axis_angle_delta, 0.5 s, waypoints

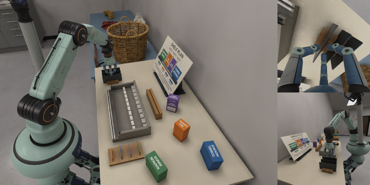R 217 554 90, 0 0 -100, -17 99 0, 24, tips 0 -20 146, 17 10 146, -17 10 147. Base. Camera 398 -518 821, 2 75 -66, 100 -5 -3

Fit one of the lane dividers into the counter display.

position: 0.2 -0.1 -2.5; rotation: -0.19 -0.22 -0.96 0.1; gripper: 0.8; thumb: 0.0 0.7 0.1; index: -0.7 -0.4 0.1; middle: 0.8 -0.5 0.0
